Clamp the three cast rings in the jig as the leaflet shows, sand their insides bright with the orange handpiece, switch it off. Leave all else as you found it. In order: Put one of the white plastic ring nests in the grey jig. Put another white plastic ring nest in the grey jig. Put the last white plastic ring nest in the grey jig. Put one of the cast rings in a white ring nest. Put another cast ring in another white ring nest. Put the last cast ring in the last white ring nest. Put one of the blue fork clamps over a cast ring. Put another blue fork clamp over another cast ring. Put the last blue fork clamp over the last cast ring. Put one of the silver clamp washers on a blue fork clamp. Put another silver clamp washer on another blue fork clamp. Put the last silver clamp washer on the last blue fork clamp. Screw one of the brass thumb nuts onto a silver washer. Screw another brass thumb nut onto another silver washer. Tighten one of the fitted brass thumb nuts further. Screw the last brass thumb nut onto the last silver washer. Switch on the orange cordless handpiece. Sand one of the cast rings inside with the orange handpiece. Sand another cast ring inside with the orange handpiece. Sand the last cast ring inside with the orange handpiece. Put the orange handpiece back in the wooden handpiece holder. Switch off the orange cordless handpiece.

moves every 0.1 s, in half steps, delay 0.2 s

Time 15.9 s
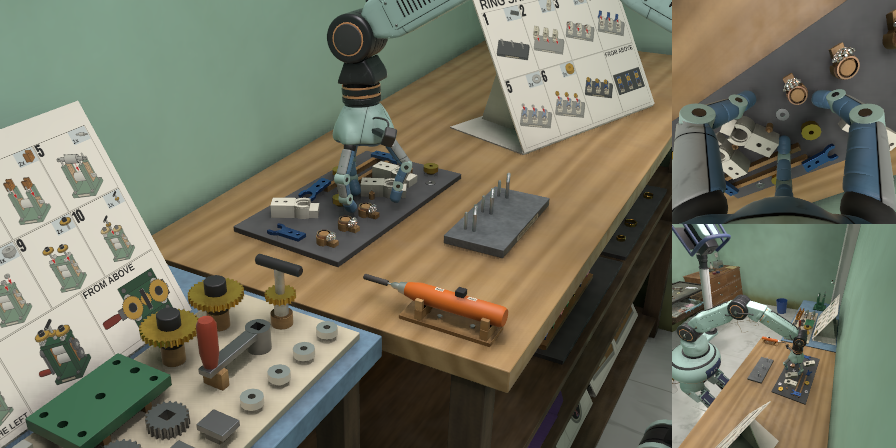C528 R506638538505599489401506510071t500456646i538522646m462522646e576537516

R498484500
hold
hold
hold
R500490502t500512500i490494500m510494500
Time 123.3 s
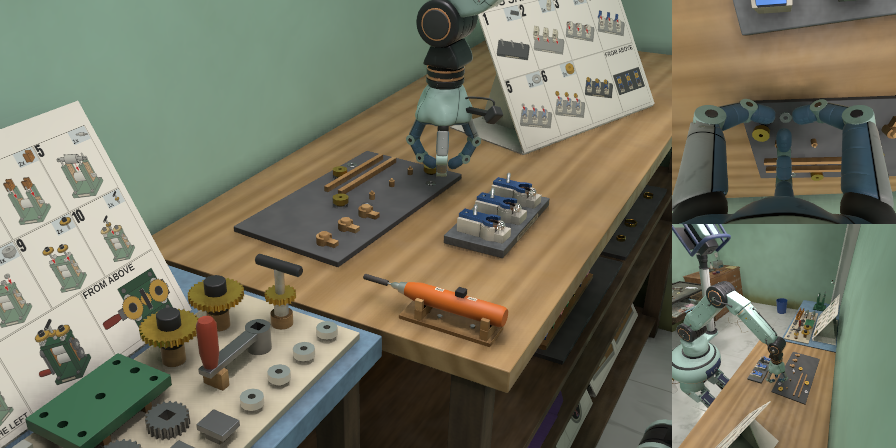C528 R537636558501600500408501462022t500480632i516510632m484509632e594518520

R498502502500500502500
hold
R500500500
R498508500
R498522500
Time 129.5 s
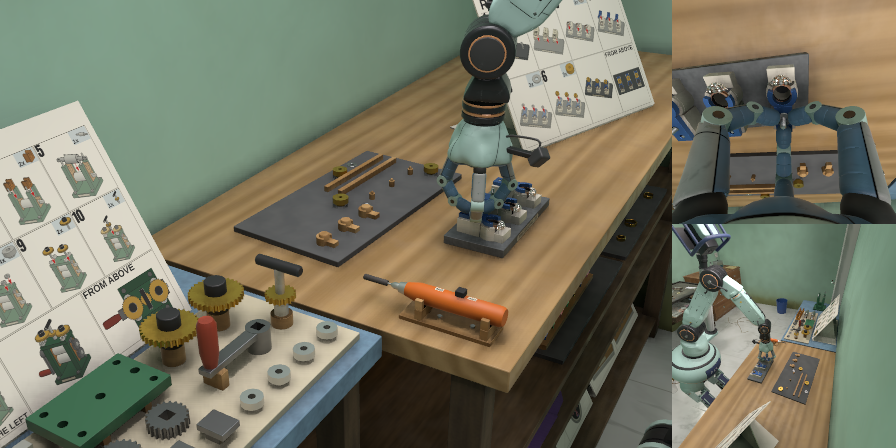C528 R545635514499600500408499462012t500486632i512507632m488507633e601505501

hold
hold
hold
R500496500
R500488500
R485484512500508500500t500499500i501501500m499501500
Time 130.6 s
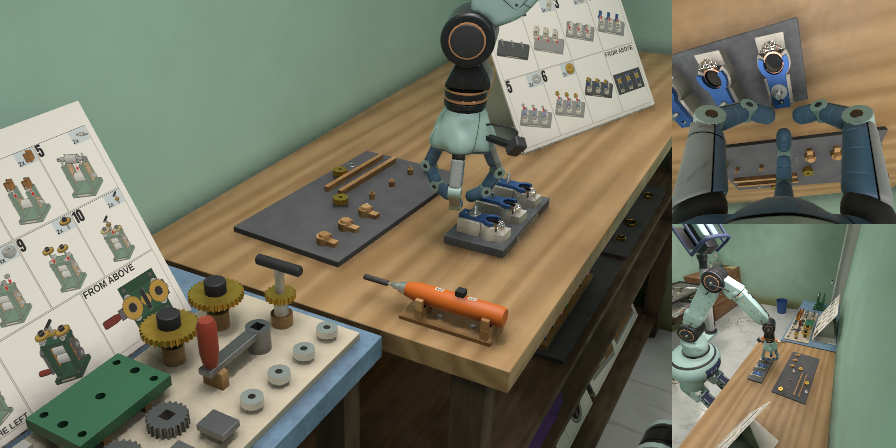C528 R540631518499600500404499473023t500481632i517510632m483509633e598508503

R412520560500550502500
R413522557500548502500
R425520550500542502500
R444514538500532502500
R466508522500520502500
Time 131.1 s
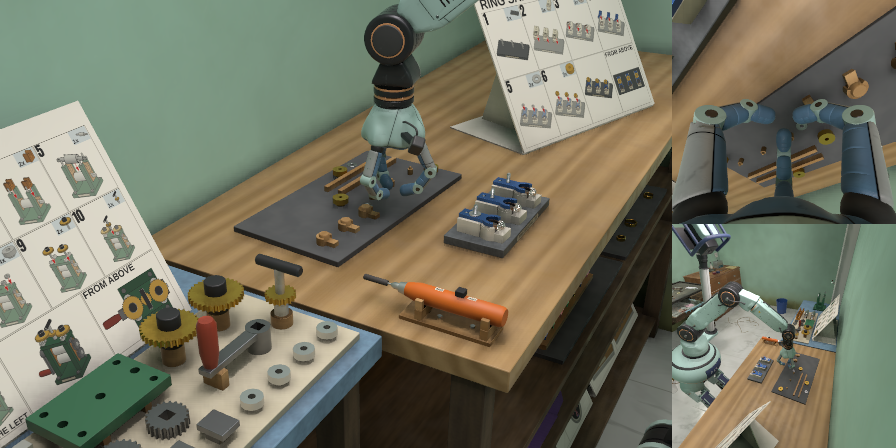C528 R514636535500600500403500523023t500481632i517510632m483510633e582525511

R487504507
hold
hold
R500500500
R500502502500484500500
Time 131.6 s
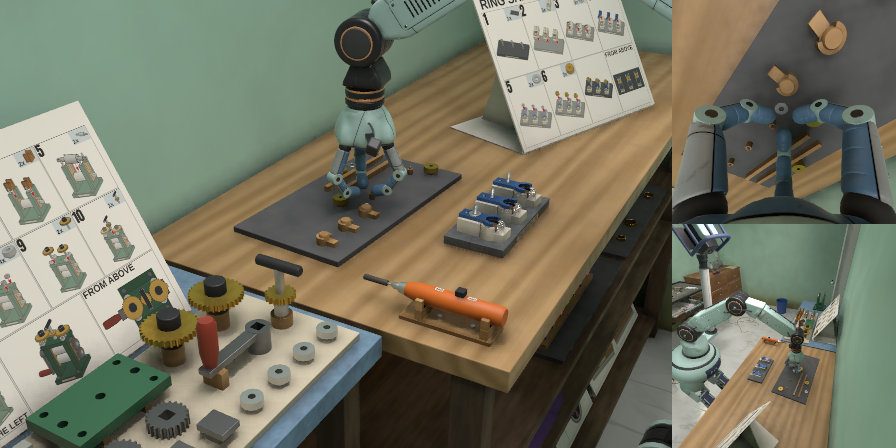C528 R505638540500600500408500539023t500481632i517510632m483510633e577533514

R502506502502456500500
R502512502502454500500
R502520500500474500500
R500522500
R500520500
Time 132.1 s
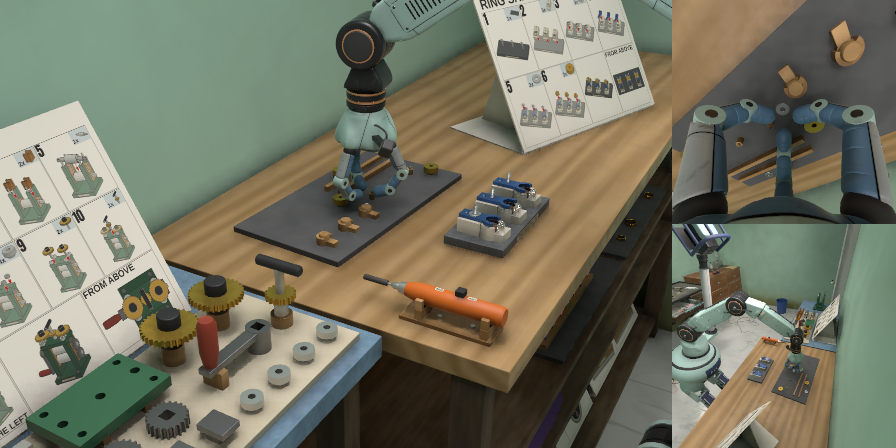C528 R506639540500600500401500517023t500481632i517510632m483510633e577534514

R500514500t500505500i496498500m504497500
R500508500
Rt500505500i496498500m504498500
Rt500504500i496498500m505498500
Ri496498500m505498500
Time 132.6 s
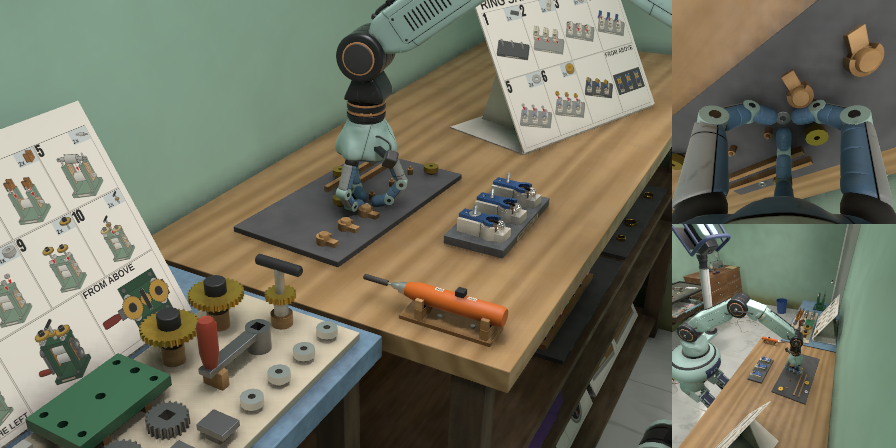C528 R506643540500600500401500513017t500484632i514508632m485508633e576536514

Rt500504500i496497500m504498500
Rt500501499i498499498m503499498
Rt500502497i495497496m505497496
hold
hold
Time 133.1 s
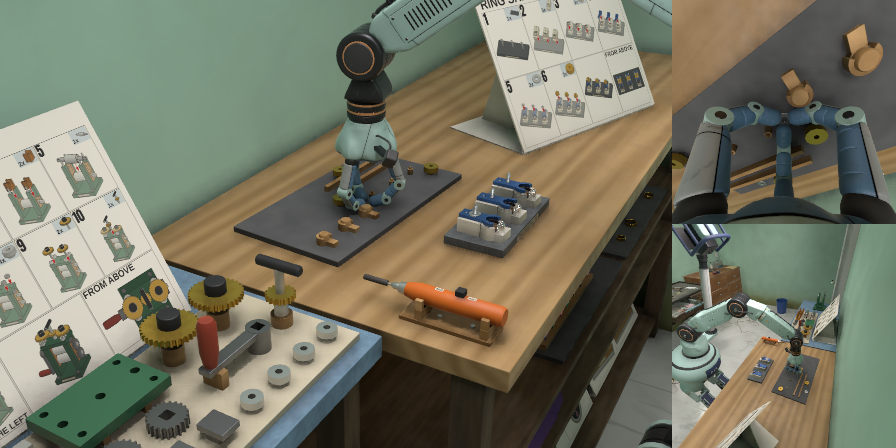C528 R506643540499600500401499513011t500487633i512507634m488507634e576536514

Rm505498497
hold
hold
R502488500
R506472499
R529462493
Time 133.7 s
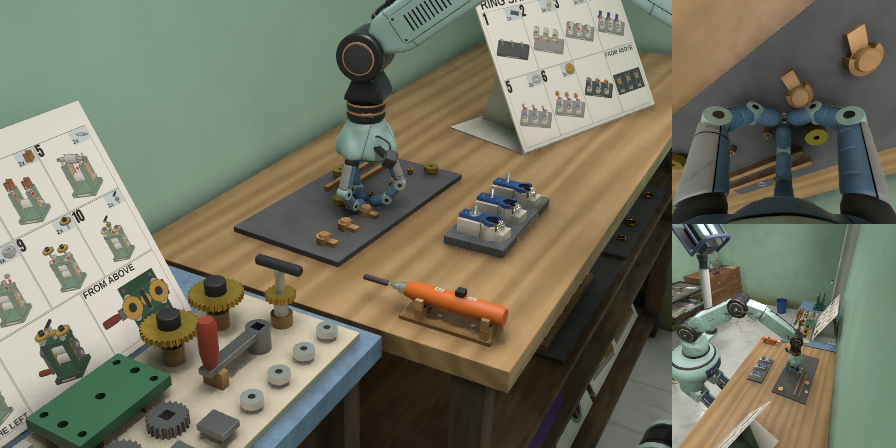C528 R505643540500600500401499513012t500486632i512507633m488506633e576536514

R561458484
R588462477
R602470473
R608476473
R608482471
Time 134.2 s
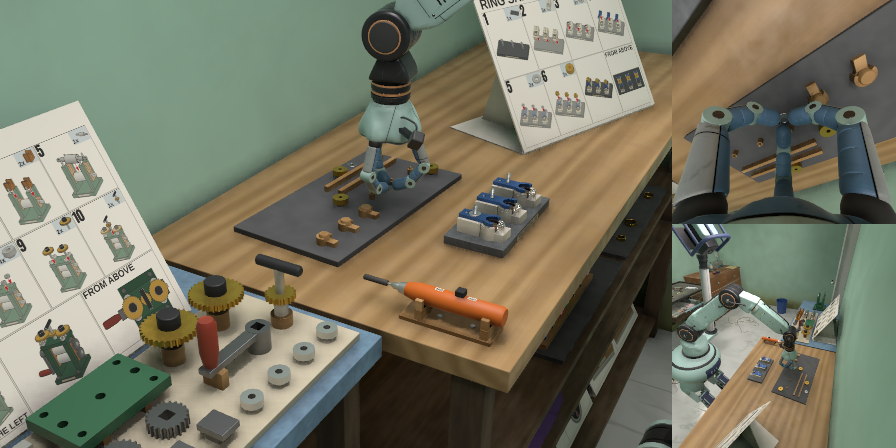C528 R514635538499600500401499513012t500486632i512507633m488506633e585522512

R610484470
R606486473
R582496479
R557506484
R525506491
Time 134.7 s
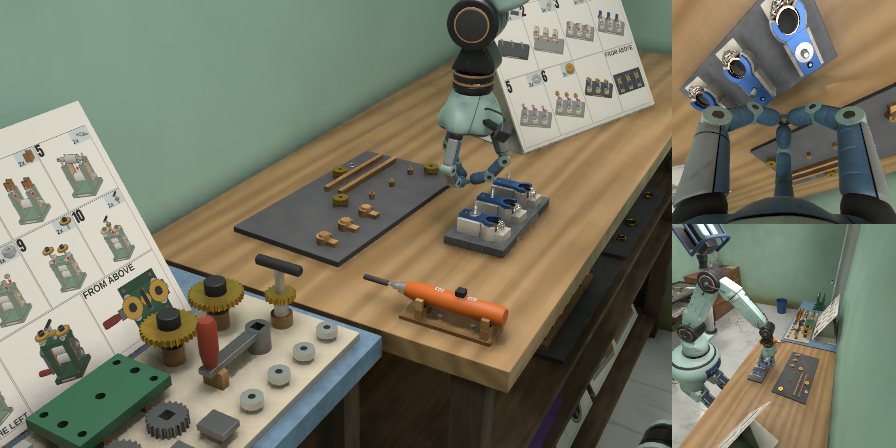C528 R546629530499600500401499513012t500486632i512507633m488507633e604505506

hold
R500500500
hold
hold
R500504500
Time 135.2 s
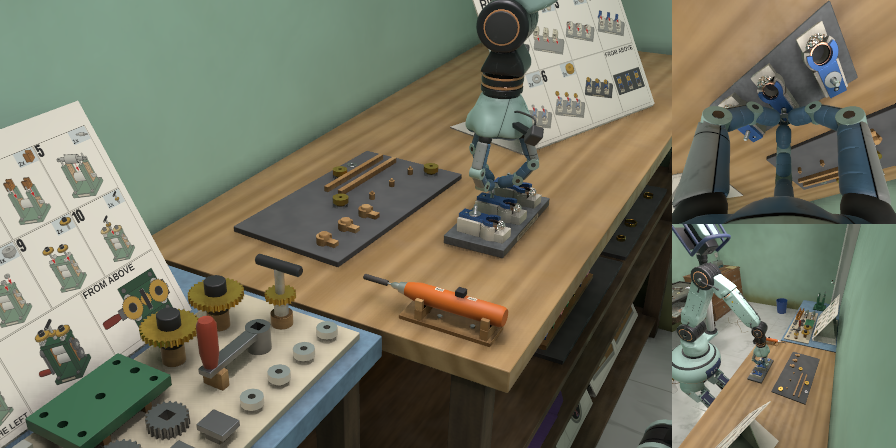C528 R554630528500600500401500513012t500486632i512507633m488507633e608502504

R500506500
R500508500
R500510500
R500512500
R500510500
R500510500
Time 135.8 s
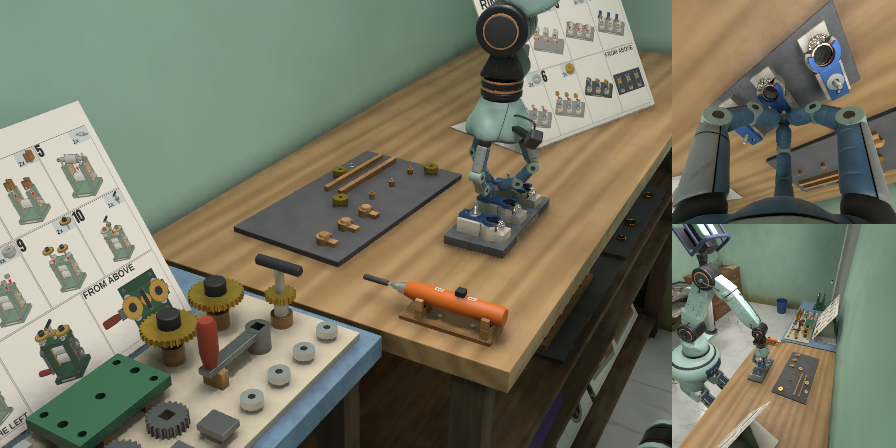C528 R554632528500600500401500513012t500486632i512507633m488507633e607503505

R500512500
R500512500
R500508500
R500504500
R500500500
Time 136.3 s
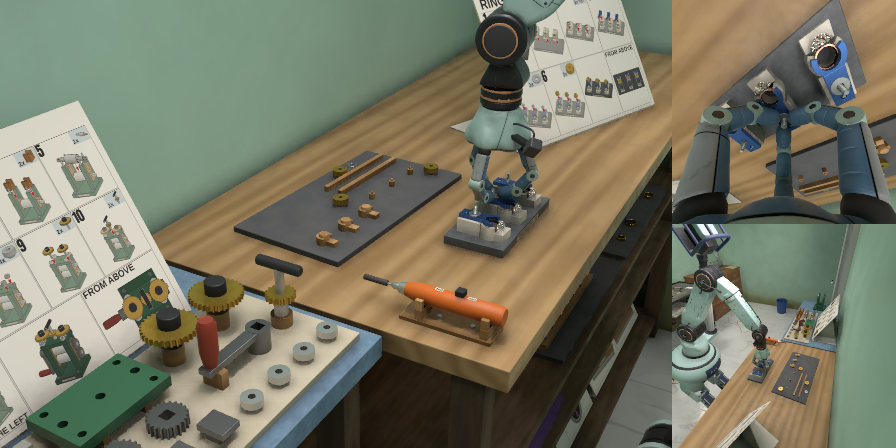C528 R554635528500600500401500513012t500486632i512507633m488507633e605504506

hold
hold
hold
hold
hold
hold
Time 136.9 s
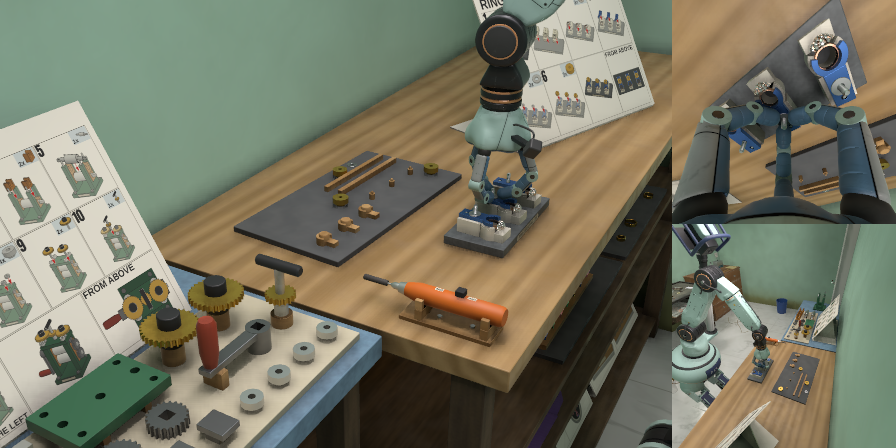C528 R554635528500600500401500513012t500486632i512507633m488507633e605504506

R498500500
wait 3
Rt500501499i498499498m502498498
Rt500499500i499500500m501500500
Rt500498500i502501500m498501500
Rt500496500i504502500m496503500
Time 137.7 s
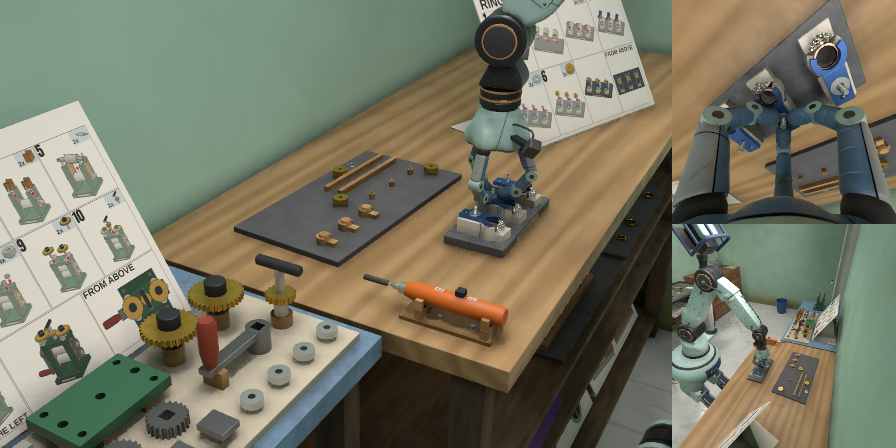C528 R554635528500600500401500513012t500486632i512507632m488506633e605504506

Ri504502500
hold
hold
hold
R500496500
R500490500
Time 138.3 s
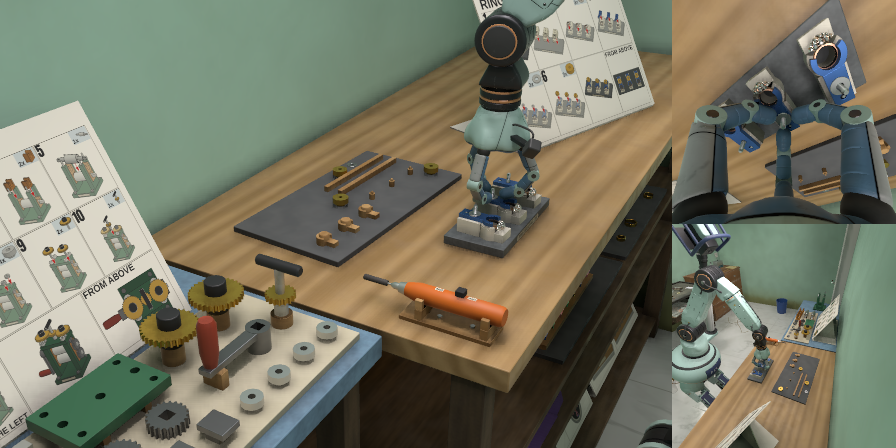C528 R554635528500600500401500513021t500482632i516509632m484509633e605504506

R489480511500498500500t500502500i498499499m502499499
R471468529500492500500t500504498i495498497m505498497
R449474552500484498500t500501500i499499499m502499499
R431494572500478498500t500499501i501500501m500500501
R418508583500476500500
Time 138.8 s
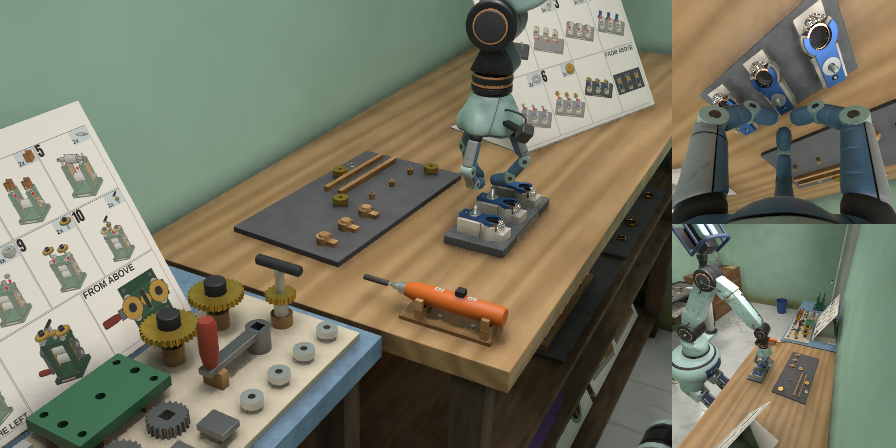C528 R549629532500600500400500509015t500484631i513508631m487508631e606504506

R418514583500476500500
R418516583502474502500
R418516585502474502500
R418518583502476502500
R418520583502476502500
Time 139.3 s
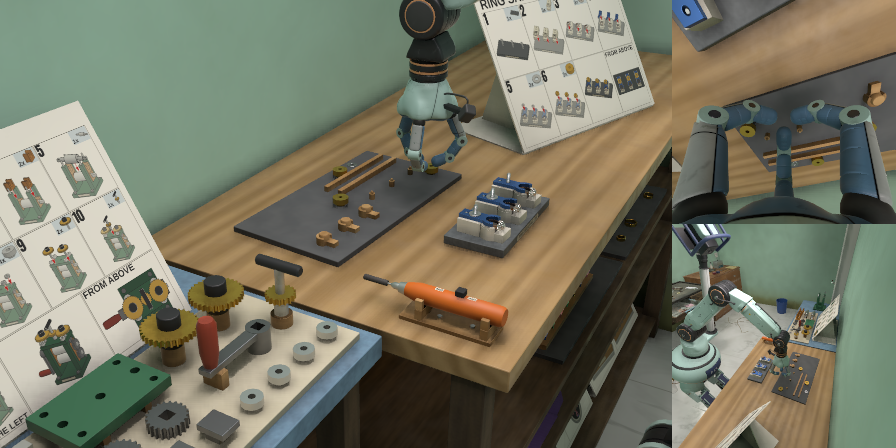C528 R528632554501600499401500486018t500483632i515508632m486508632e592518517

R420520581500476500500
R427520572500478500500
R434518565502482502500
R445514554502486502500
R462512538502488502500
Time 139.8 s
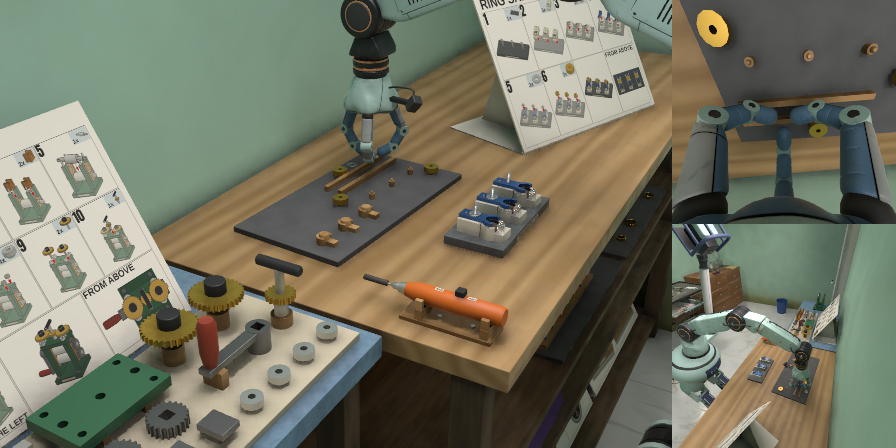C528 R507637575501600499406501465018t500483632i515508632m486508632e578546529

R480508520
hold
R498500500500500502500
hold
hold
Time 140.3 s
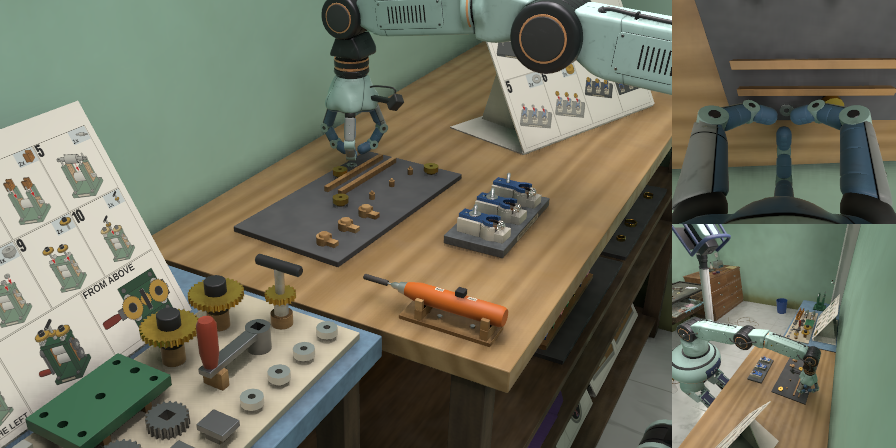C528 R501639582501600500409501459018t500483632i515508632m486508632e573572534

hold
hold
R498512498
R498522498
R498524498
R500518498
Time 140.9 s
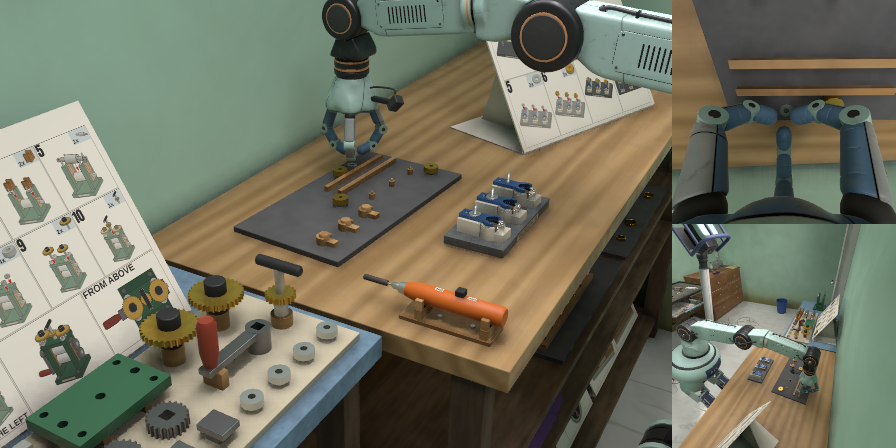C528 R500640581500600500409500459018t500483632i515508632m486508632e573572534

R500510500
hold
hold
Rt500505500i496498500m504498500
hold
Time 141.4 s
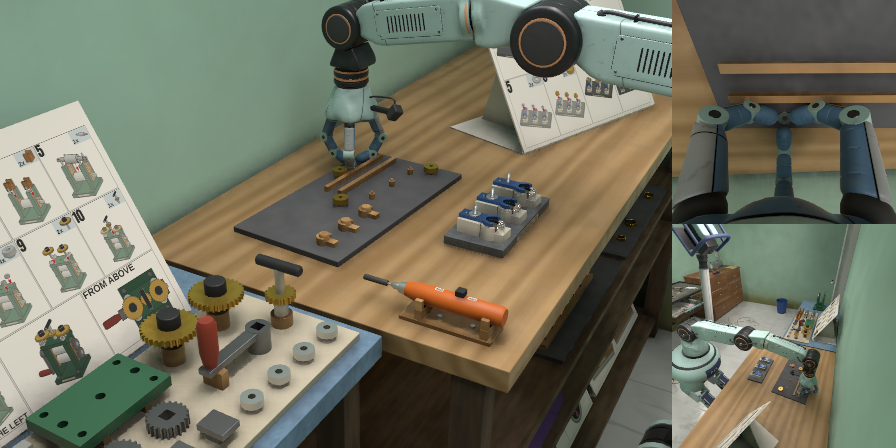C528 R500643581500600500409500458017t500483632i515508632m486508632e573573534

Rm504498500
Rt500504500i496497500m504498500
Rt500504501m499500501
Rt500504501i497498501
Rt500504501i496498501
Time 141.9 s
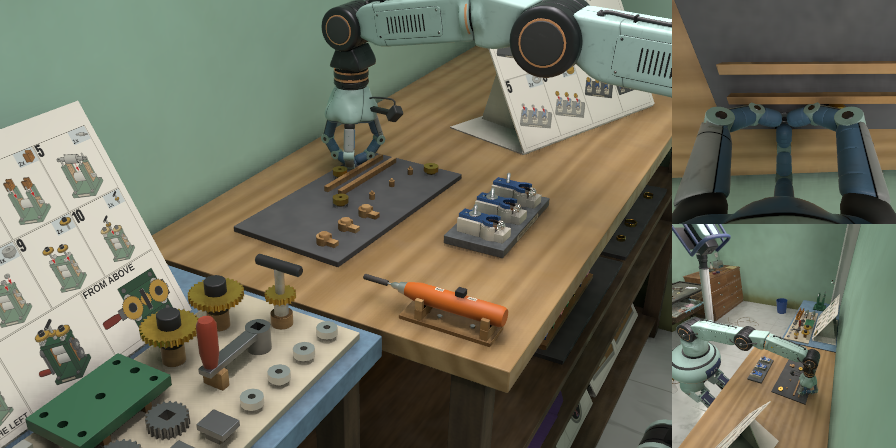C528 R500643581500600500409500458006t500489632i510506632m491506632e573573534

Rt500504500i496498500
Rt500501500i499499500m501500500
Rt500503498i496497497m505497498
Rt500504497i495497496m506497497
hold
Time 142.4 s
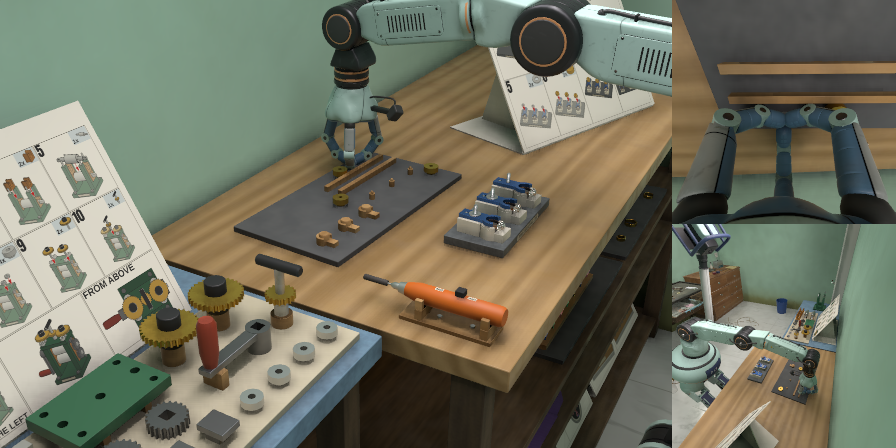C528 R500643581500600500409500459002t500493633i507505633m490506633e573573534

hold
R500500500
hold
hold
hold
Rt500503498
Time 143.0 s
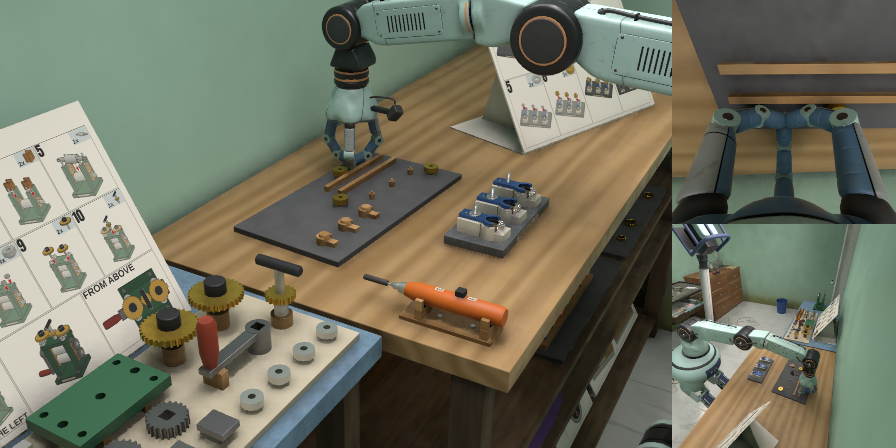C528 R500643581500600500409500459000t500494633i507505633m493505632e573573534

Rt500498499i499499498m499500499
Rt500492500i505502500m495503501
Rt500490500i507504500m493504501
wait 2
Rt500498500i502501500
Rt500498501
R500496500
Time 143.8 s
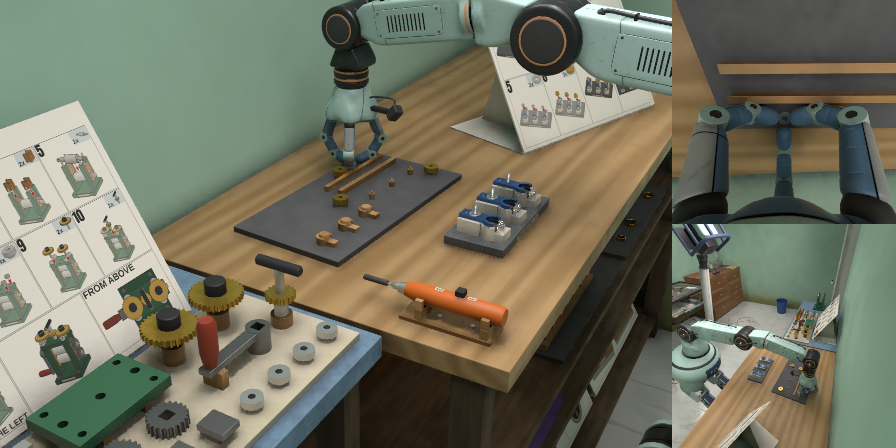C528 R500643581500600500409500458016t500484632i513508632m486508632e573573534

R500484500t500497501
R498476500
R498478500t500501500
R500486500t500501500
Rt500501500
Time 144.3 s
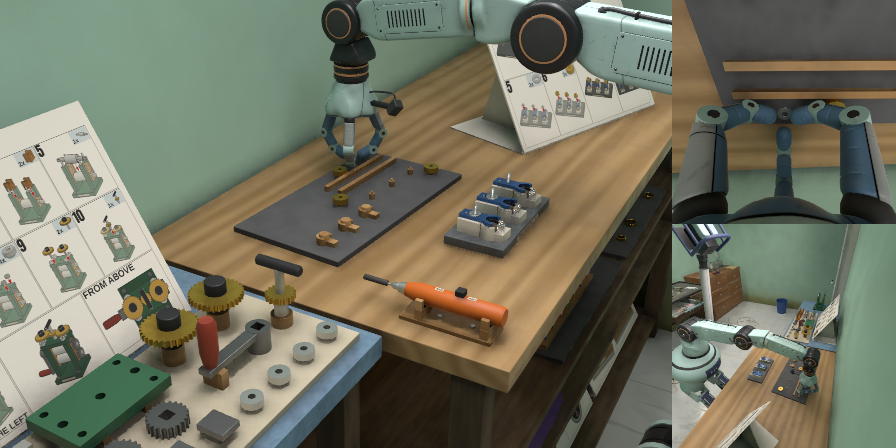C528 R500640581500600500409500458019t500482633i514509632m485508633e573572534

hold
hold
R500514500
R502526500502500500500
R502528500
